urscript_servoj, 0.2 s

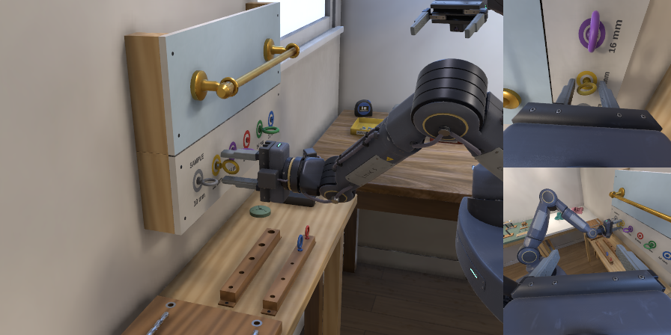R joints -21 -49 -15 112 23 73 127, 223 -210 458, 53 77 -35, 82 -58 -2, 110. L joints 1 49 23 103 2 -54 53, 665 26 229, 96 -27 0, 0 -1 -100, 45. Torso joints 474. Camera 519 1079 638, 9 -93 -36, -100 -9 -3
servoj([-0.3608, -0.8551, -0.2556, 1.9631, 0.3976, 1.2799, 2.2211]) # right
rq_move(0) # right
servoj([0.0251, 0.8562, 0.4050, 1.7929, 0.0275, -0.9491, 0.9302]) # left
rq_move(150) # left
set_torso([0.474])

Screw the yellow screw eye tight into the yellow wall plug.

servoj([0.1605, 0.9104, 0.5903, 1.7910, 0.0136, -0.9419, 1.2763]) # left
